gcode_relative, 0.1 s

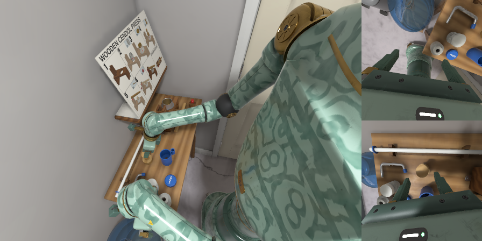R 492 -214 927, 33 4 -94, 9 -100 -1, 61. L 407 62 978, 0 0 -100, 0 -100 0, 110. Base. Camera 273 158 1620, 8 -62 -78, -100 -7 -5

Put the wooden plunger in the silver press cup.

T1 G91 G1 X1.7 Y-0.2 Z-4.7 A0.0 B0.0 C0.3 S61.4
